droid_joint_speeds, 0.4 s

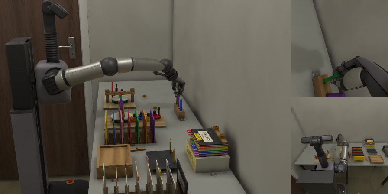R joints 111 13 48 43 140 46 166, 697 -66 93, 0 0 -100, 87 49 0, 2, tips 13 32 105, 20 48 106, 5 44 105, -8 34 50. Torso joints 600. Base. Camera 302 -1838 655, 12 95 -30, 99 -13 -1

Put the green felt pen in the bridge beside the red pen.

[0.03, -0.01, 0.02, -0.05, 0.01, 0.07, -0.01, 1.00, -0.002, -0.007, 0.000, -0.001, 0.003, 0.002, 0.000, 0.005, 0.002, 0.000, 0.003, -0.003, 0.000, 0.000, 0.000, 0.000]
